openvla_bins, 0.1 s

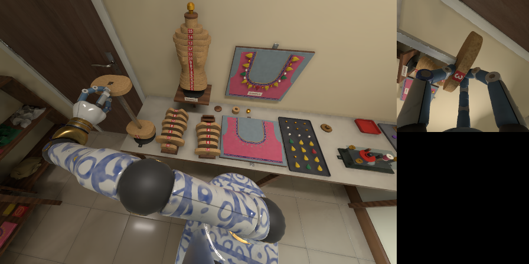R -356 -157 505, 12 -85 51, 1 -52 -86, 11, tips 0 -23 147, 7 6 143, -5 6 143. Base. Camera 743, 0 -53 -84

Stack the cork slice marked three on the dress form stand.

128 130 132 128 128 128 15 128 128 128 128 128 128 128 128 128 128 128 128
